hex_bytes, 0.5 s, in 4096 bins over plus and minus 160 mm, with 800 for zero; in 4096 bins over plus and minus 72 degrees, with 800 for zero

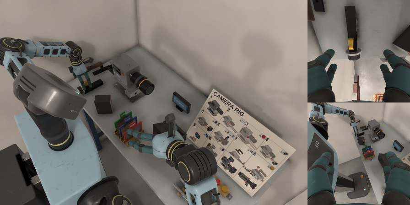R -5 619 378, -45 54 71, 89 22 40, 112, tips 19 -66 131, 19 66 131, -19 66 131, -19 -66 131. L -402 993 948, -1 100 0, 60 1 -80, 102, tips 19 60 131, 19 -58 131, -19 -59 131, -19 59 131. Base. Camera 1113, 0 78 62, 100 0 0

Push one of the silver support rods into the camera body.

7FD8047FD800800800000800800800800800800800800800800800800A0DDDD47D8037FFA020DF800800800800800800800800800800800800800800800
